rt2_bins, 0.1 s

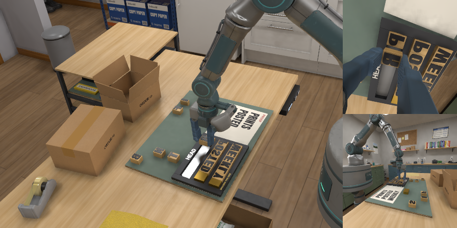R 537 -123 61, 1 0 -100, -95 30 -1, 35. Base. Camera 362 856 982, 23 -75 -62, -97 -21 -10

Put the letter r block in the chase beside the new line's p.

0 128 128 128 128 128 128 184 128 128 128
